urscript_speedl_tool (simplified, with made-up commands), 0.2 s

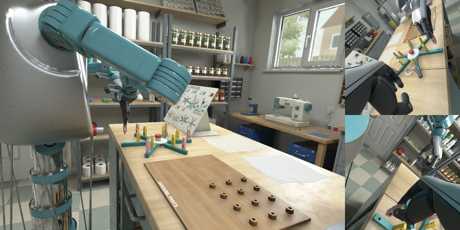R -196 198 861, -1 100 4, -27 -4 96, 0, tips 15 36 124, 16 57 125, 7 44 63. L -262 163 1092, 0 100 0, -93 0 37, 6, tips 17 -31 107, 18 -62 108, 6 -44 74. Base. Camera 316, 1 19 98, 100 -5 0

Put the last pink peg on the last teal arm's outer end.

right: speedl(in_tool([0.005, -0.004, 0.116, 0.01, 0.01, -0.01]), a=5)
right: rq_move(255)
right: set_thumb([0.000, 0.000, 0.000])
right: set_index([0.000, 0.000, 0.000])
right: set_middle([0.000, 0.000, 0.000])
left: speedl(in_tool([0.000, 0.000, 0.000, 0.00, 0.00, 0.00]), a=5)
left: rq_move(237)
left: set_thumb([0.000, 0.000, 0.000])
left: set_index([0.000, 0.000, 0.000])
left: set_middle([0.000, 0.000, 0.000])
set_base([0.000, 0.000, 0.00])
